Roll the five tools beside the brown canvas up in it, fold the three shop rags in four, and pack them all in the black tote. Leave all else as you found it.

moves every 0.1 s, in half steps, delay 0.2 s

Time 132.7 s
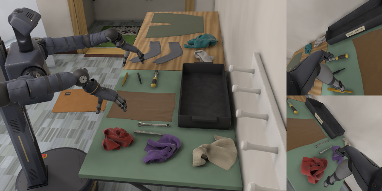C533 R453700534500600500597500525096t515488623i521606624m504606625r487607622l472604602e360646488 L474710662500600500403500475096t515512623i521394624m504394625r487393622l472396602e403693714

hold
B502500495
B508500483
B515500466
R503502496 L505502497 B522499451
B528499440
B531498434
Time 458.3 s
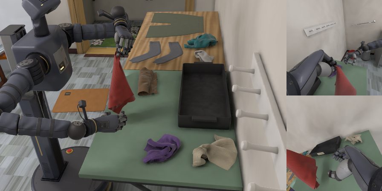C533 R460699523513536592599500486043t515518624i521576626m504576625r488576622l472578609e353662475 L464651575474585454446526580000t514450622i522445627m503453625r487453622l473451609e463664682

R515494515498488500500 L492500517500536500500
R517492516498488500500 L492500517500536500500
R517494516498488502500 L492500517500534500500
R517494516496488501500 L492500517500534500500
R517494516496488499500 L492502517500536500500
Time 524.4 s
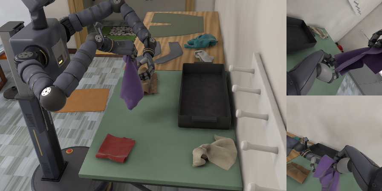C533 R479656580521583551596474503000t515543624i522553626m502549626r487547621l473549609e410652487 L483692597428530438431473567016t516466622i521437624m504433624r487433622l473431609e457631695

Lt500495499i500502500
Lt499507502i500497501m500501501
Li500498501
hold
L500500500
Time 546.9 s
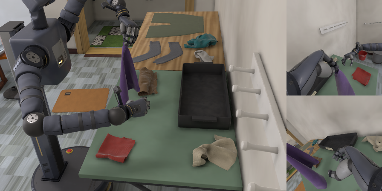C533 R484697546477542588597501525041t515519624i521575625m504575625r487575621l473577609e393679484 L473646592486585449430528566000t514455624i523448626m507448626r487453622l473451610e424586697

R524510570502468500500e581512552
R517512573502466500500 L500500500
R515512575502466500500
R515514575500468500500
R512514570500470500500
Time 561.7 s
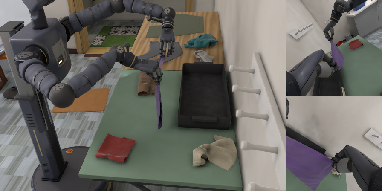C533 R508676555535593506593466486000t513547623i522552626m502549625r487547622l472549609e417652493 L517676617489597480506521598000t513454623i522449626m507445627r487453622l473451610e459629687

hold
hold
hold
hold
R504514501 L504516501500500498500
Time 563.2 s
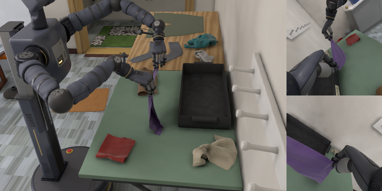C533 R497694557524597507596477485000t513547623i522552626m502549625r487547622l472549609e415658491 L507694618499598479507521598000t513454623i522449626m507445627r487453622l473451610e455630700

R447530509502500511500 L445528509
R447530507502500511500 L445530509502500502500
R447528507501500513500 L447530509501500506500
R447528507501500513500e488500491 L449528508500502508500
R449526508502500511500 L449528508501502506500
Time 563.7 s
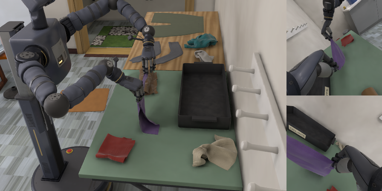C533 R483702559514599508598487485000t513547623i522553626m502549626r487547622l472549609e410661488 L492702620498598480506520598000t513454623i522449626m507445627r487453622l473451610e450631709

R454522507502500511500 L451524508501502506500
R456522507502500511500 L456520507
R464516505500500508500 L464516507501500504500
R475512503501500506500 L472512504501500504500
R487506501 L485506503
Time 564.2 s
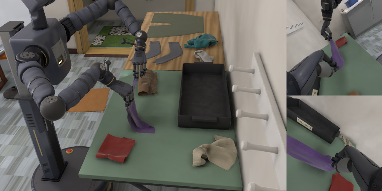C533 R469709561504599510599497485000t513547623i522553626m502549626r487547622l472549609e407662487 L479709622492598480507520598000t513454623i522449626m507445627r487453622l473451610e448632714

hold
L500500500
hold
hold
hold
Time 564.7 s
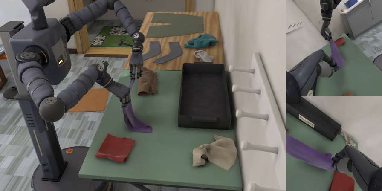C533 R466711562502599510599500485000t513547623i522553626m502549626r487547622l472549609e406663486 L475711623490598481506520598000t513454623i522449626m507445627r487453622l473451610e447632715

R498500500
Rt507532481i496474487
Rt506525487i496478490m503492495
R500500498t504518492i497482493m503494497
R499500496t504513495i497485494m502495497
R499498494t503510496i497487495m501495497
R499498494t503507498i498488496m501496498
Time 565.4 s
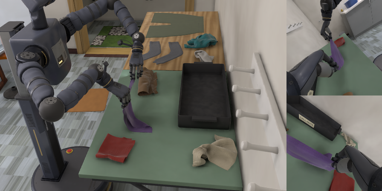C533 R466711561502599510599500485000t513547623i522553626m503550626r487547622l472549609e406663486 L475711623490598481506520598000t513454623i522449626m507445627r487453622l473451610e447632715

R499500494t503505498i498489496
R499500494t503504499m501496498
R497500493t503504499i499490497
R497498493
R499498494t503504499m501496498
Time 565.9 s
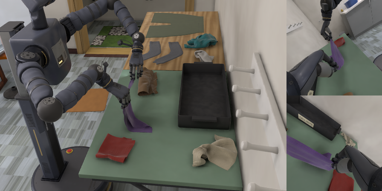C533 R466711560502599510599500485000t512545623i522553626m503551626r487547622l472549609e405663485 L475711623490598480506520598000t512454623i522449626m507445628r487453622l473451610e447632715

R499500494i498491497
R499500494t503504499
hold
Rt502504499
hold
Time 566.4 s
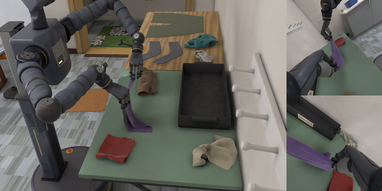C533 R465711559502599510599500485000t513543624i523553627m504551626r487547622l472549609e404663485 L475711623490598480506520598000t512453623i522449626m508444628r487453622l473451610e447633715

Rt502504499
Rm500497498
Rt502504499
L500500502500500500500
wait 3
R501500496
R499500494500498500500
R499500494
R500500492
R500500492
R498500491
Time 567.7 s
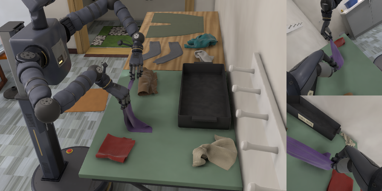C533 R465711558502599510599500486000t513543624i523553627m503551626r487547622l472549609e403662484 L475711623490598480506521598000t512453623i522449626m508444628r487453622l473451610e447633715

R498500491
R500500492
hold
hold
hold
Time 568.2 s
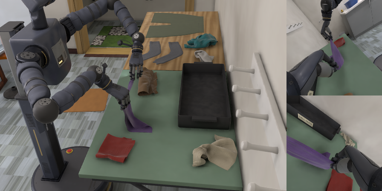C533 R465711557502599511599500486000t515541625i523553627m504550626r487547622l472549609e402662483 L475711622490598480506521598000t512453623i522449626m508444628r487453622l473451610e447633715

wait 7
R499502494
R498502491
R498502489498502502500
R498500491
R500500492
R500500492
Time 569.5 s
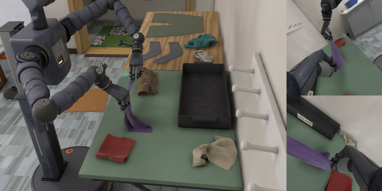C533 R465711556502599510599500485000t515540625i523553626m504550626r487547622l472549609e401662483 L475711622490598480506521598000t512453623i522449626m508444628r487453622l473451610e447633715

hold
hold
R499502494
hold
R499500494
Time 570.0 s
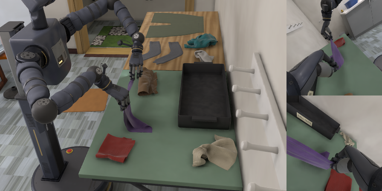C533 R465711556501599510599500485000t515540625i523553626m504550626r487547622l472549609e401662483 L475711622490597480506521598000t512453623i522449626m508444628r487453622l473451610e447633715

hold
hold
hold
hold
hold
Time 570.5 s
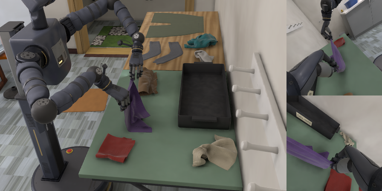C533 R465711555501600510599500485000t515540625i523552626m504550626r487547622l472549609e400662483 L475711623490598480506521598000t512453623i522449626m508444628r487453622l473451610e447633715

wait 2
R500500500
R499500504t501516494i497487495m501496498
R501500506502500500500t503528487i496481492m501492496
R501500506t505540477i496474487m501489494
Rm501489494 L502500502
hold
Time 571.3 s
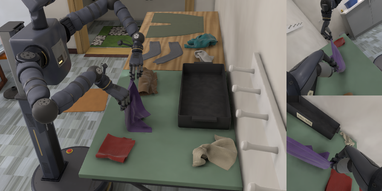C533 R465711556501599510599500485000t515542625i523551626m504548625r487547622l472549609e401662483 L475711623490598480506520598000t512453623i522449626m508444628r487453622l473451610e447633715

hold
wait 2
R508484500499500496500 L508484500500500502500
R516466501500500492500 L519468498
R524452501498500489500e510480502 L527452498501500504500
R531444500497500487500e513474505 L534442495501502504500e502482488
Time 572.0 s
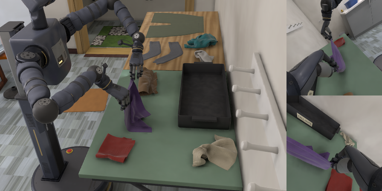C533 R466710557502599510599499485000t514543624i522551626m502548625r487547622l472549609e402662483 L476710623490597480506521598000t512453623i522449626m508444628r487453622l473451610e447632715

R535440499497500485500 L538440494501502504500
R537440498497500485500 L540442494501500504500
R538442496497500485500 L540442494499500506500
R538442496499500484500 L540442494499500506500
R538442496499500484500 L540442494501502506500
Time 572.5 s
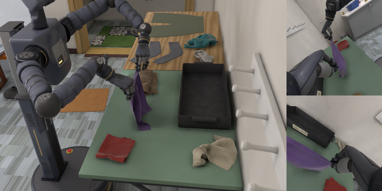C533 R476694556516598508598486485000t514543624i522551626m502548624r487547622l472549609e406656485 L486694621486597481506520598000t512453623i522449626m508444628r487453622l473451610e449627710

R540440494497500485500 L542440493501502504500
R542444493497500485500 L545442491501500506500
R544448493497500485500e511480504 L547448491501500506500
R547458491499500487500 L551458492
R551466492500500490500 L553466493
